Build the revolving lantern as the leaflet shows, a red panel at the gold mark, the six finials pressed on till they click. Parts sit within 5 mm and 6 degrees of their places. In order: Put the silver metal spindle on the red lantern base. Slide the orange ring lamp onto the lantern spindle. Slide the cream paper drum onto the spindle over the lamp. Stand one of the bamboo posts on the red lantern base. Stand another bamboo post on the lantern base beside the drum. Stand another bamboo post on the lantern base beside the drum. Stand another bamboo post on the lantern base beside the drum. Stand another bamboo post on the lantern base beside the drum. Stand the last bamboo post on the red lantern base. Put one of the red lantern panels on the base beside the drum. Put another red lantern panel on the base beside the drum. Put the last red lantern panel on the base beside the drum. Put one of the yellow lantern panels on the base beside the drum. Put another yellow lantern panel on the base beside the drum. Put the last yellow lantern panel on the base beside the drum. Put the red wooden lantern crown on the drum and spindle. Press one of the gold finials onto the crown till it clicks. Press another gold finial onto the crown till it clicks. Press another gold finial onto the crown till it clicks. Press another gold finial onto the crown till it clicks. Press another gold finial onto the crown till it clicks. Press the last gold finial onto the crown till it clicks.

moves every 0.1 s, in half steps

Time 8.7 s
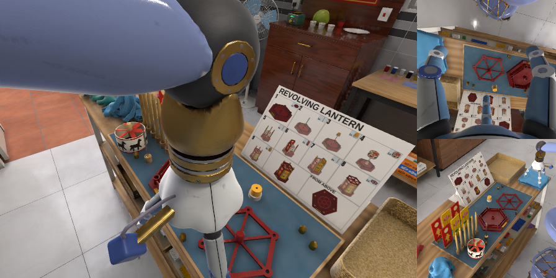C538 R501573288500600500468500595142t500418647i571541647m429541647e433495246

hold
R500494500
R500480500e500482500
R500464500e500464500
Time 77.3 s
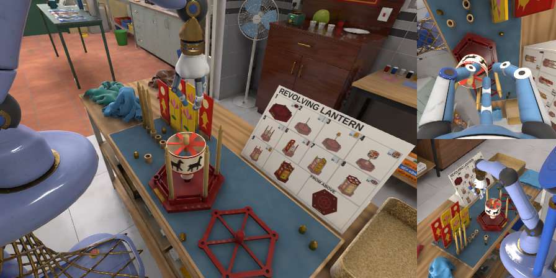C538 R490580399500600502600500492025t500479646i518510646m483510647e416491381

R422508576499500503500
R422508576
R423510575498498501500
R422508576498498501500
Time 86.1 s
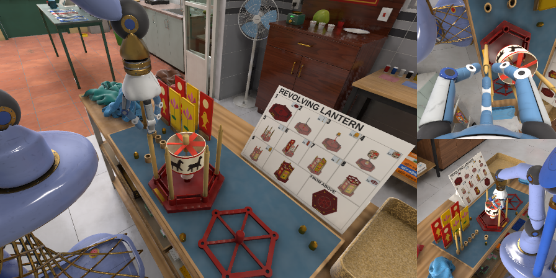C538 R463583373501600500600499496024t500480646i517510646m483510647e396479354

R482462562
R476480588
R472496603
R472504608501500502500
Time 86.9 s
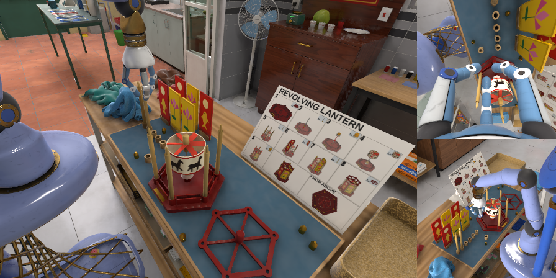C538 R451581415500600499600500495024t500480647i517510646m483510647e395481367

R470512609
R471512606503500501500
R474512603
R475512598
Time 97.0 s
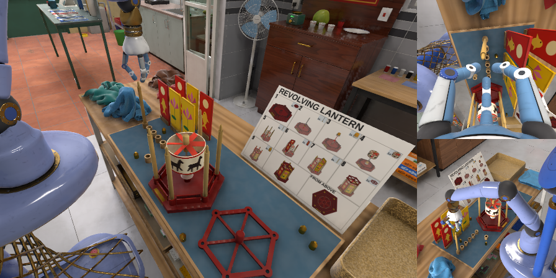C538 R438585453500600500600500503025t500479647i517510646m482510647e393491393

R482502516
hold
R500500500
hold
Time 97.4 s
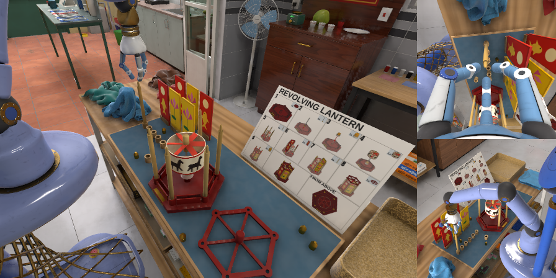C538 R436585455500600500600500503025t500479647i517510646m482510647e392491394

R500502500500498500500
R499522498
R497544499
R498556501
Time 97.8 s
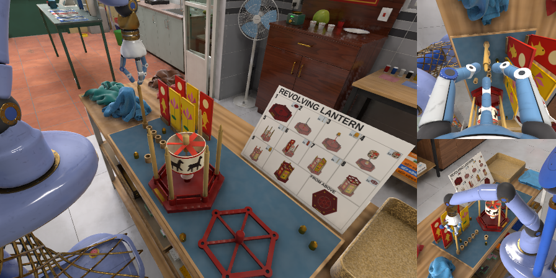C538 R435590455500600500600500504025t500479647i517510646m482510647e392492395

R498556501t500503500i499499501m502499500
R500544500t500506500i497498501m504498500
R499528498i496498500m504498500
R499512498t500506500i495497500m504498500
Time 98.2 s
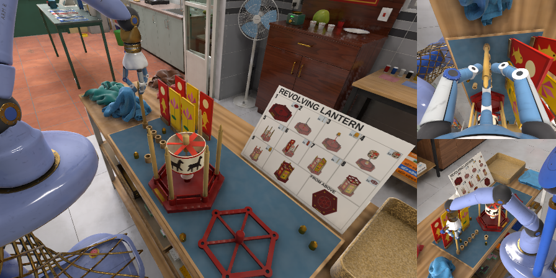C538 R435599455500600500600500504018t500484647i515509647m485509647e393495399

Rt500506500i495497500m504497500
Rt500506500i495497500m504497500
Rt500501499i498499499m501499499
R500500500t500506496i492495495m508496495
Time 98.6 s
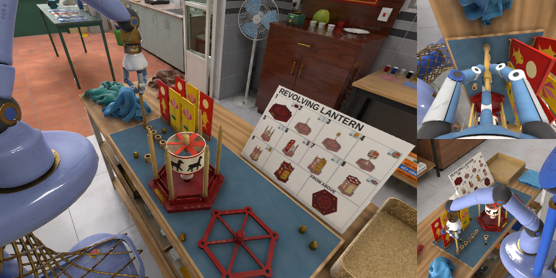C538 R435600455500600500600500504011t500488647i512507647m487507647e393495399

Rt500511493i485491490m515492490
Rt500515492i481489487m519489488
hold
R500498500
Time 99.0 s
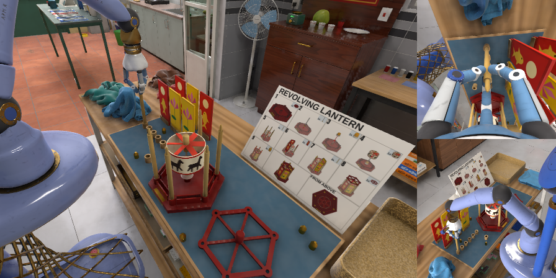C538 R435600455500600500600500504008t500490646i511506646m488507646e393495399

R500488500
R500474500
R500460500
R501450497e491488484
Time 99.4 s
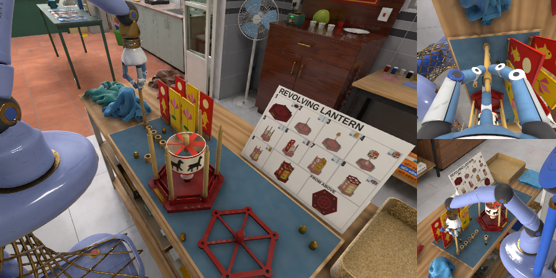C538 R435593455500600500600500504008t500490646i511505646m488507646e393494397

R508448485
R518454471i480494489
R533468447
R546482426
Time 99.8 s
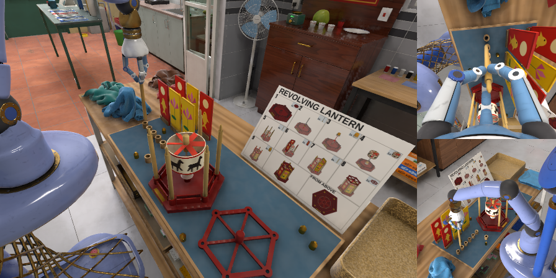C538 R440585447500600500600500504007t500492645i511504646m488506646e393489390

R551492416t500511494i479495489m519491488
R552496414
R552500414
R552502414i479496488m520490488
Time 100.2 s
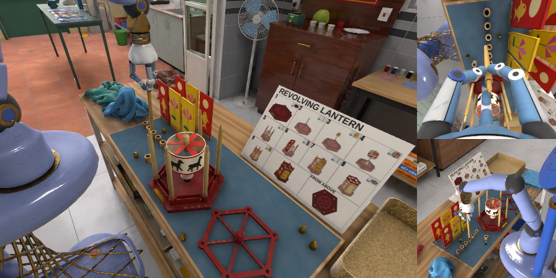C538 R452585429500600500600500504007t500492645i511504646m487507646e396485381

R553504416
R553504416
R555504415
R554504413t500510494i479497488
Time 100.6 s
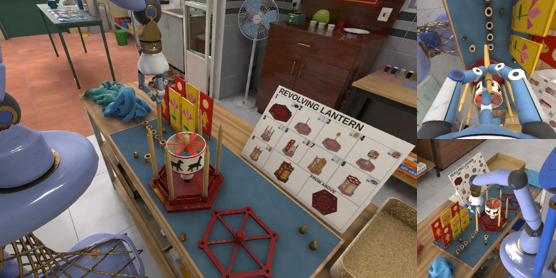C538 R463586411499600500600501504007t500492645i511505646m487506646e400484376

R551506416
R547508424
R536510442i479496489m522492487
R525508460
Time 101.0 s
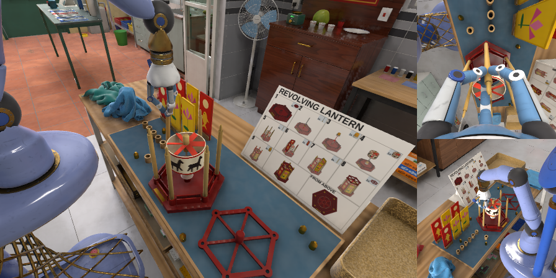C538 R472587396499600500600501504007t500493644i509508646m486504646e405484374

R513504481
Rt500505498i484493491m522497489
R500500500i485491490m523499489
Rt499504498i485490490
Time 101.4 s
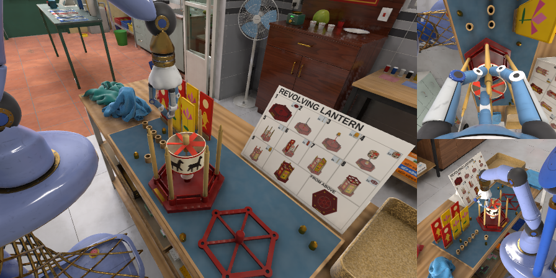C538 R474588395500600500600500504007t500493645i508509646m485504646e406485374

Rt499505498m524499488
R495500497496500495500t499504498i484490490m524499488e489498504
R492500496493500492500t499504498m524499488
R493504498496500493500t499502499i486492492m520500491
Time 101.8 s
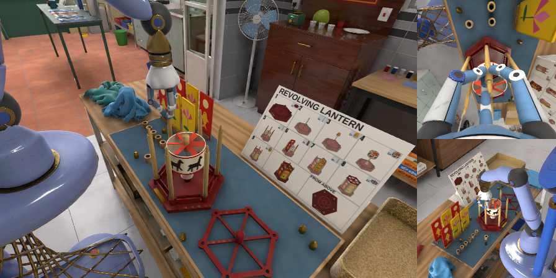C538 R473588394503600497600497504007t500493645i510507646m487506646e404484374

R500508500t499502498i485493491m520499490
R500512500t499502499m521497489
R500512500t499503499i483495491
R500512500t499503499i483496491
